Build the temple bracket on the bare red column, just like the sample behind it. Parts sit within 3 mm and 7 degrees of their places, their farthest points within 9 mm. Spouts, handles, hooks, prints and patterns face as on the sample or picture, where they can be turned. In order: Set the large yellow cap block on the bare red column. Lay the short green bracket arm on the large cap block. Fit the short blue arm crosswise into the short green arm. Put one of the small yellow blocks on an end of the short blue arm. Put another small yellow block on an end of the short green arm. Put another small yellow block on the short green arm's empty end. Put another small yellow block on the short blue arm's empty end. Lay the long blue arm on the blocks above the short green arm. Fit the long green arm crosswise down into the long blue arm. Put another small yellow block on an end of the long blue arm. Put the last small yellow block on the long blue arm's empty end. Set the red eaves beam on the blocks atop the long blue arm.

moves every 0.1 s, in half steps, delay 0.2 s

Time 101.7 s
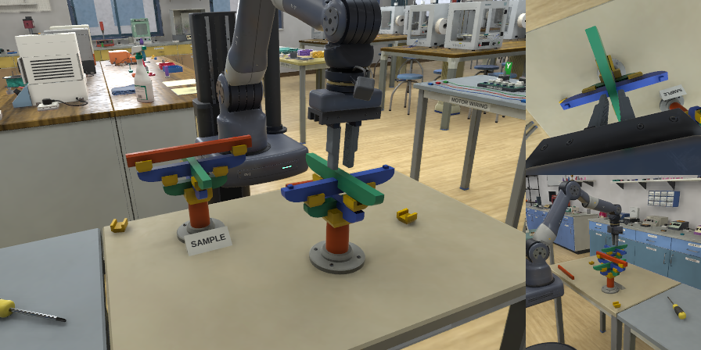C522 R535561409496600499407496463020e508474483

R498510502
R498506500
hold
R498500502
hold
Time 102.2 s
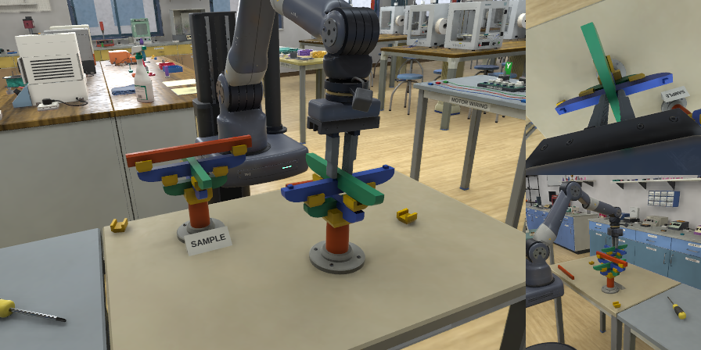C522 R535564409496600499407496464020e508475482

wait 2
R498500502
R500502502
R500506502
R498510500
R498512502
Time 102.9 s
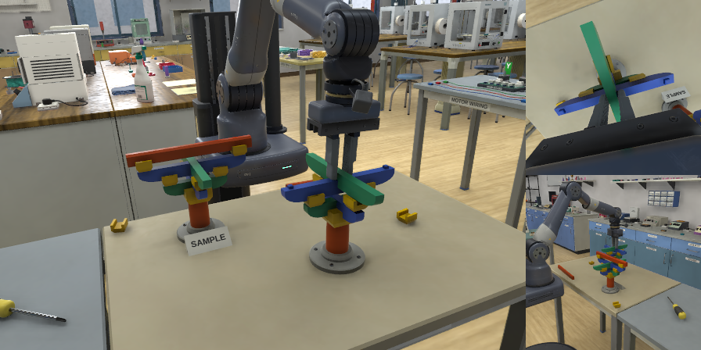C522 R535564409496600498407496464020e508475482

R498516502
hold
R496516500500500502480
hold
hold
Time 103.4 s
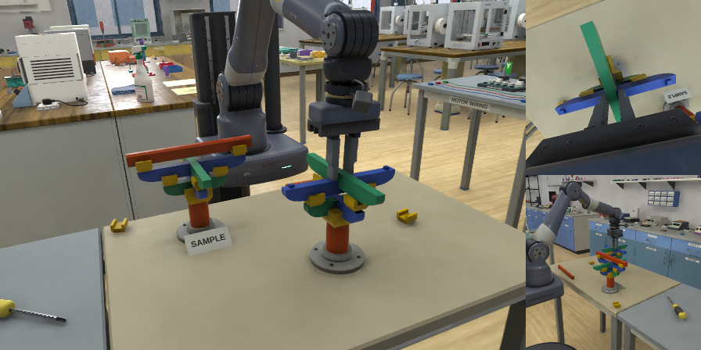C522 R536565409497600498407497463017e508475482

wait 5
R496508500
R496502500
R498500502
R498500502500500502510
R498500502500500500509
R498502500500500500500
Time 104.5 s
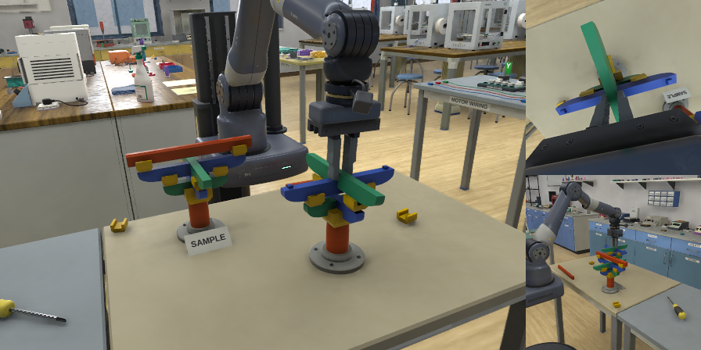C522 R536564409496600498407496464016e508475482

hold
R498500502
R498492502
R500484502
R502476500502500496500
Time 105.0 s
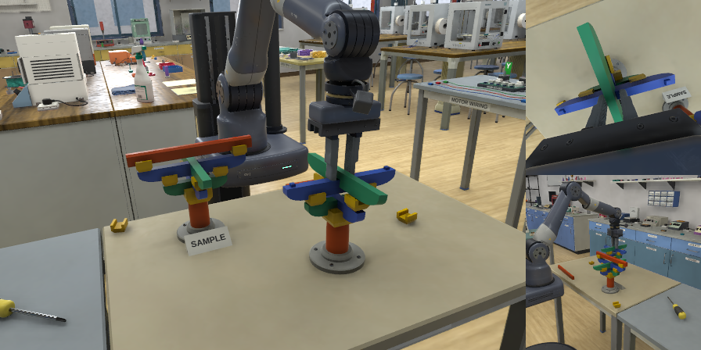C522 R535564409496600499407496463025e508475482

R500474502503500492500
R498482502
hold
R500498500
R500498500500500500475
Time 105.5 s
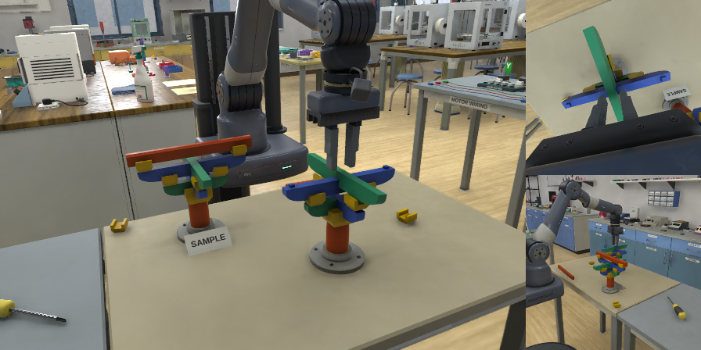C522 R536560409500600500407500463025e507474483

hold
hold
hold
hold
hold
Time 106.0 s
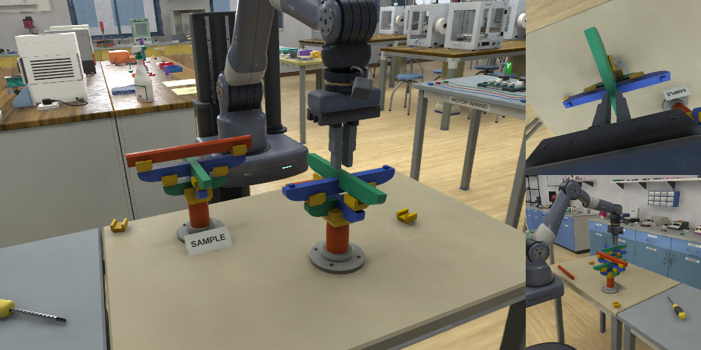C522 R536559409500600500407500463000e507474483

hold
hold
R498504502
R498510502
R498512502
R498510502
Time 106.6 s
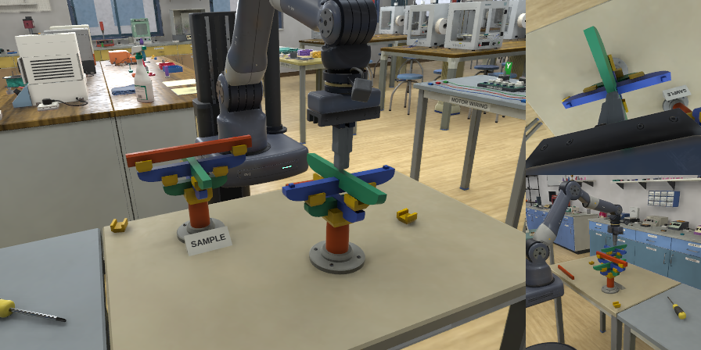C522 R536561409500600500407500463000e507474482

R498508502
R498510502
R498512502
hold
hold
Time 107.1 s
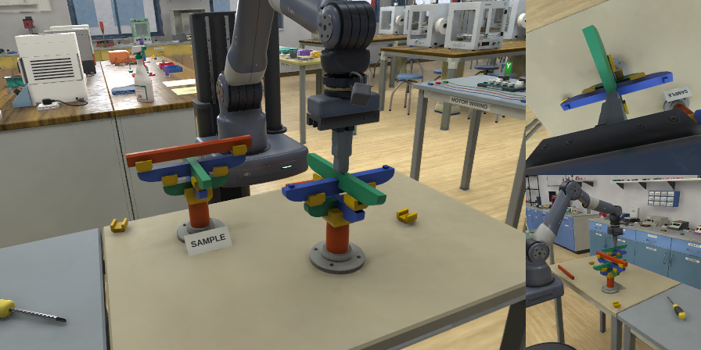C522 R536562409500600500407499463000e507474482

hold
hold
R500506502
hold
R498508502
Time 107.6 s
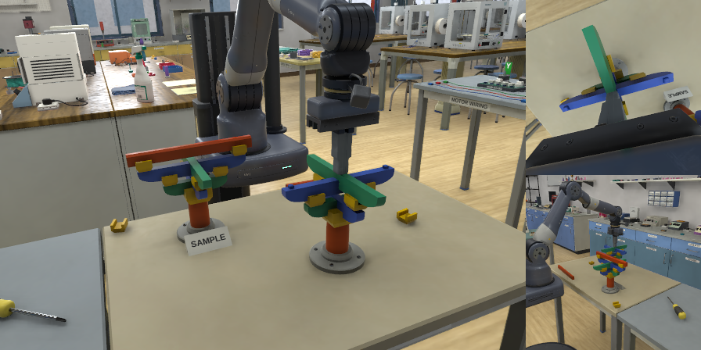C522 R536562409499600500407499463000e507474482

R496512500
R496514500
R496516500
R496520500
R496522502
R496522502
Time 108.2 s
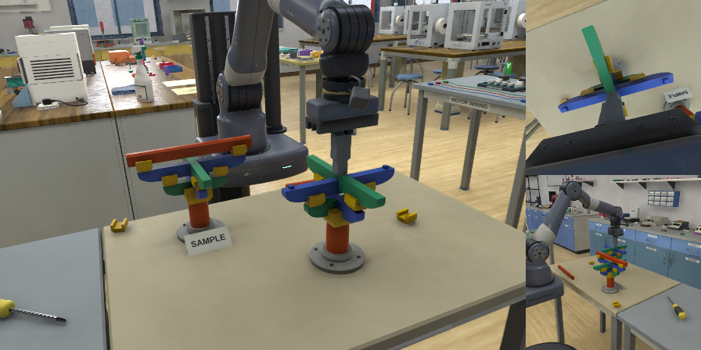C522 R535564409500600500407500463000e507475481

R496524502
hold
hold
hold
R494522500
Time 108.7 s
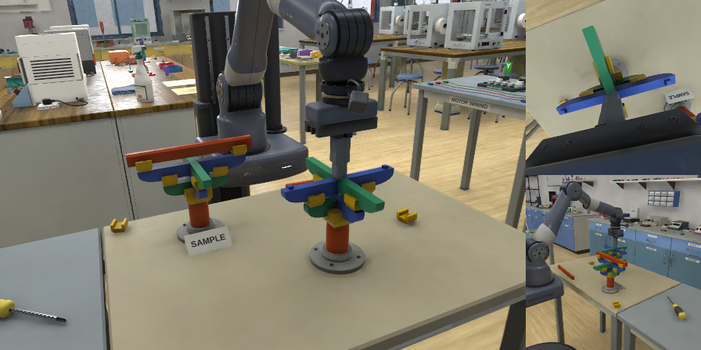C522 R535564409500600500407500463000e507475481

hold
R494524500
hold
hold
hold
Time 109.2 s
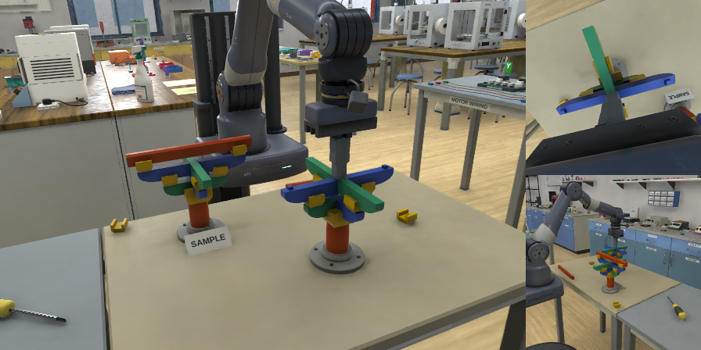C522 R535564409500600500407500463000e507475481

hold
hold
R492524501
R490524501
R488524499
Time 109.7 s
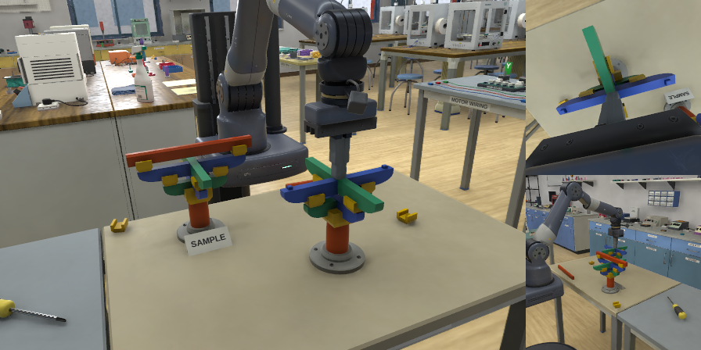C522 R535564408500600500407500463000e507475481

hold
R490528499
R492530501500500502500
R492532501
R492534501
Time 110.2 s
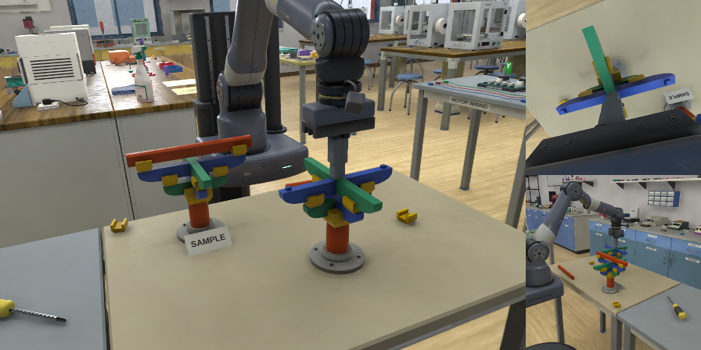C522 R534564408501600500407501463000e507475481

R494534500
hold
hold
hold
R494514500
R496496502
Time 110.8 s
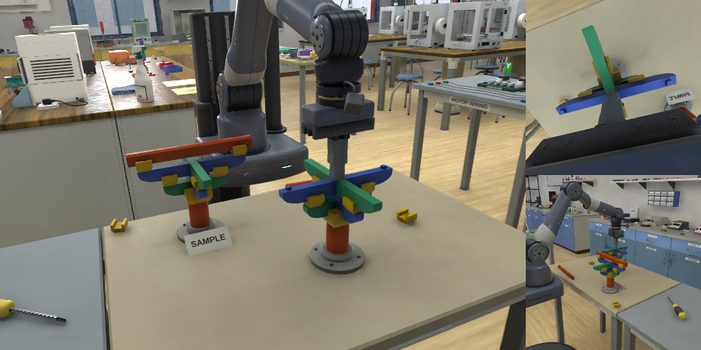C522 R534565408501600500407501463000e507475481

R491480509
R483466515498500502510
R466452528498500500509
R449446542500502500523
R431446549500504500500
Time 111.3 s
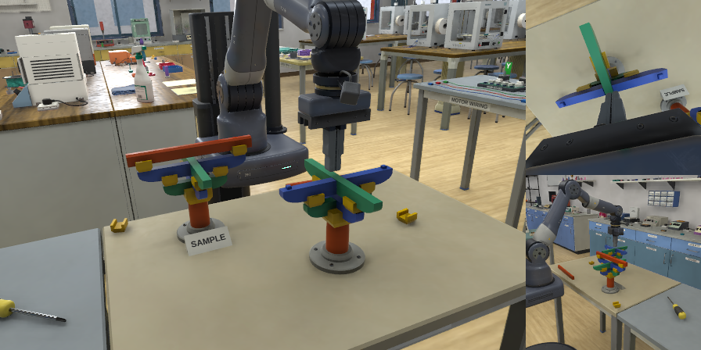C522 R530558411500600500407500463008e504471486

R421448552500506500529
R415452552500508500500
R413460548502508500521
R411466544502506500500
R405470545500506502500
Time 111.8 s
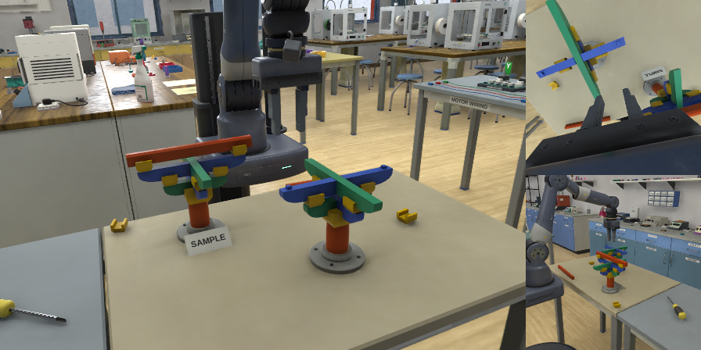C522 R507544426501600500405501469048e493462503

R405478543500506502500
R401486539500508500500
R398496535500508500500
R400506533502506502500
R398516531502506502500
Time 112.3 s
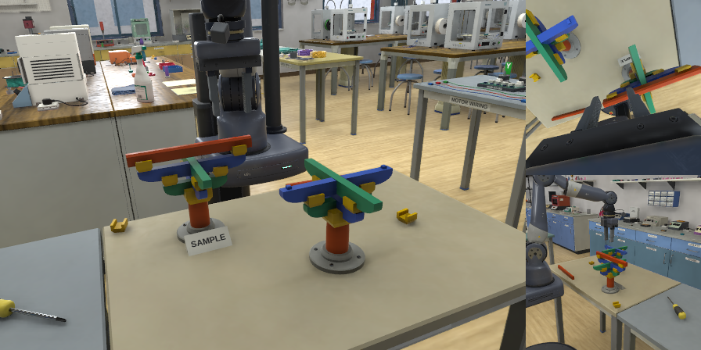C522 R484540436501600499403501475048e486458516

R398526527500508502500
R401536523500508500500
R405544519500506500500
R411554516500506502500
R417562514500508502500
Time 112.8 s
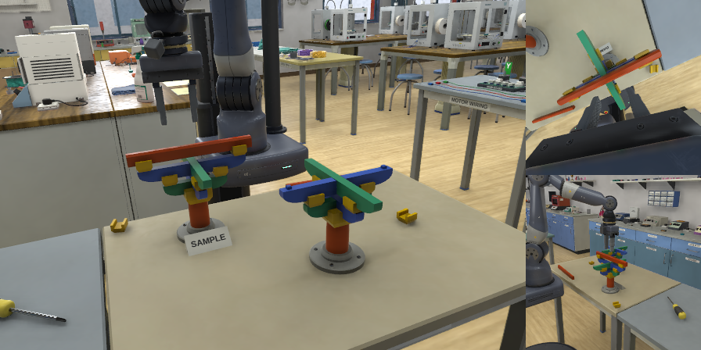C522 R455550443501600500402501482048e481458516

R418570510500508502500
R422576508500506502500
R430582505500506500500
R436586503500508500500
R444588500500506502500
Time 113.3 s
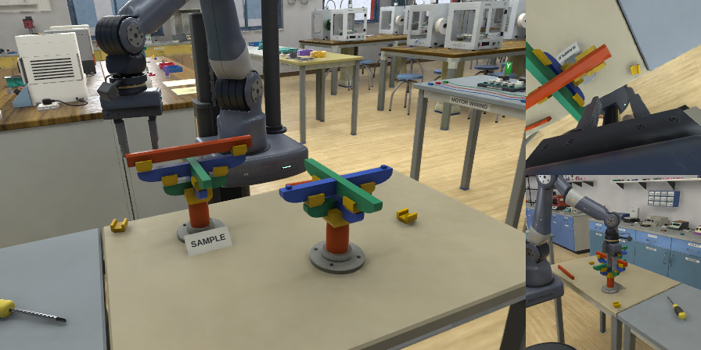C522 R436567445501600500401501487048e471462505

R450590500500506502500
R456588499
R466578496
R480558497
R490538499
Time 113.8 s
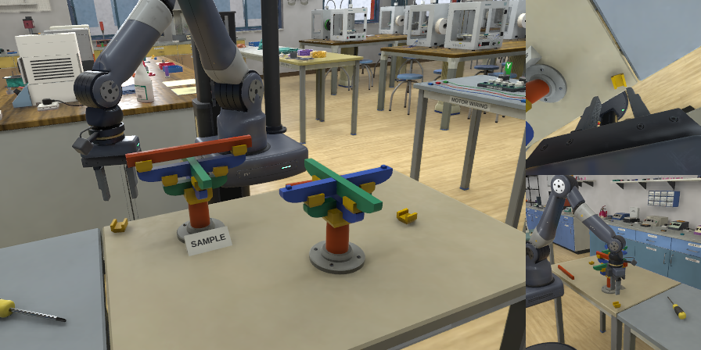C522 R422591445500600501400500492048e457472491

R496518500
hold
R500500502
hold
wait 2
R502498502
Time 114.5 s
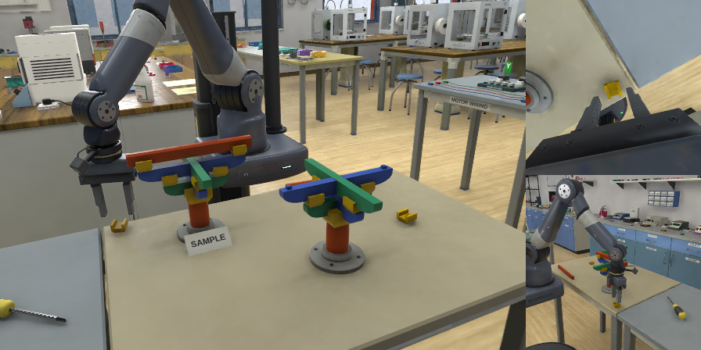C522 R421596445500600500400500492048e454475489

R504498502
hold
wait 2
R500512498500502500500
R498524494500502500492
R498532496
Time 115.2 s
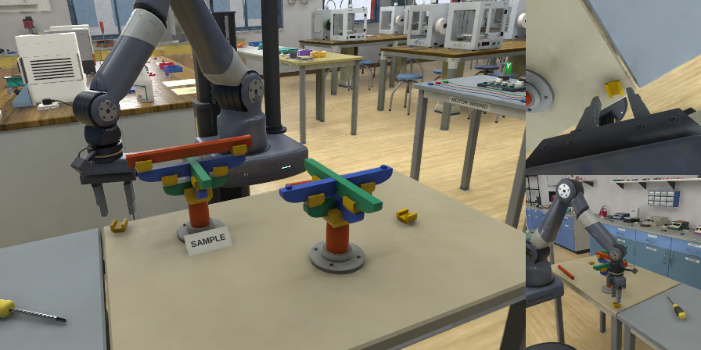C522 R421597445500600500400500492048e454475488

R500532498
R502526502
R500514500
hold
hold
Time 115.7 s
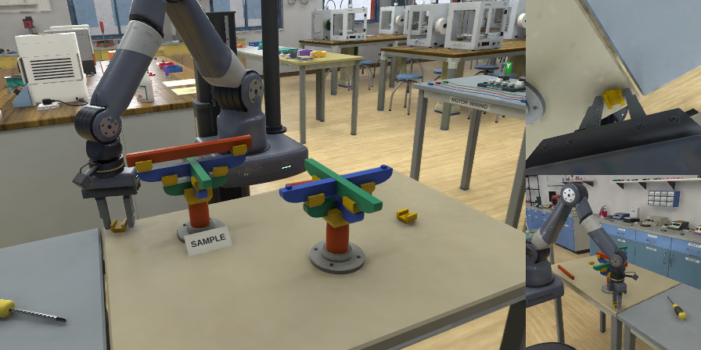C522 R421604444500600501400500493040e451479484

R500498502498500500460
hold
R502500502500500500500
hold
hold
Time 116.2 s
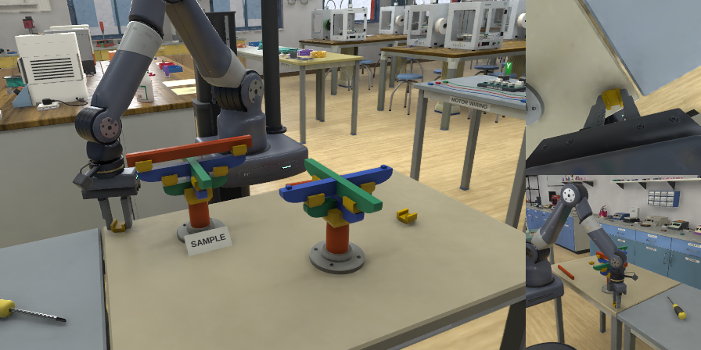C522 R421604444500600500400500493029e451479484

R500500500
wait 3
R504484504
R510466505
R521440509500504500500
R531424512500510500500
R539414515500518500500
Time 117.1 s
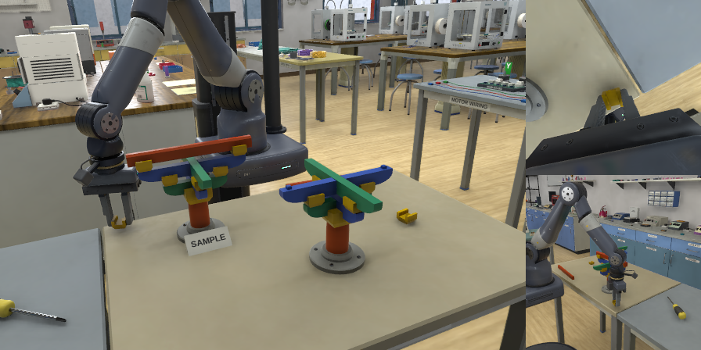C522 R422599445500600500400500493029e455475488

R545410515500524500500
R551408514500528500500
R557410512502530500500
R561416510502530498500
R563418506500528498500
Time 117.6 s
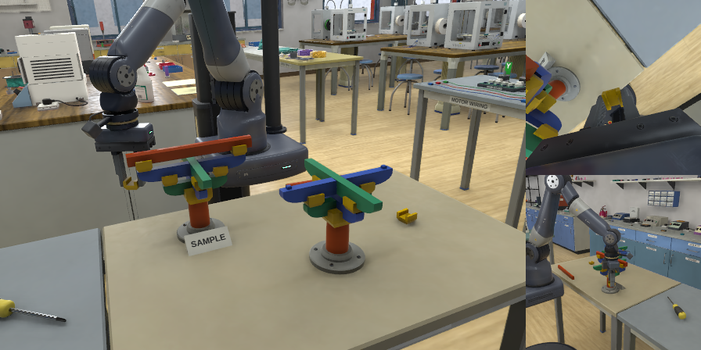C522 R434576448499600500401499513029e470463504

R566422501500528500500
R572424499500530500500
R580428494500530500500
R582436490500530498500
R585446482502528498500
